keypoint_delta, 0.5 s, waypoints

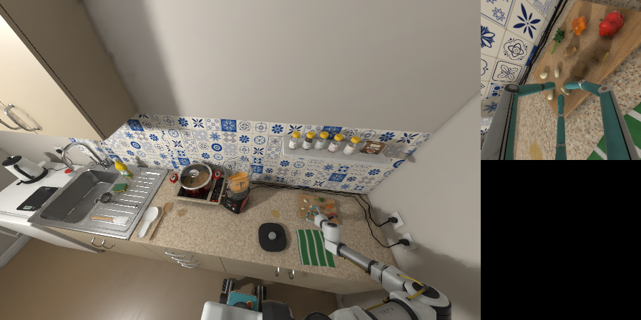R 499 1083 507, 7 71 70, -7 70 -71, 24, tips 0 -20 198, 15 9 198, -15 9 198. Base. Camera 2033, 0 73 68, 100 1 0

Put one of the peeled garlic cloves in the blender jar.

R500519506501492507500507492t500496502i505504502m495503502 B500500500
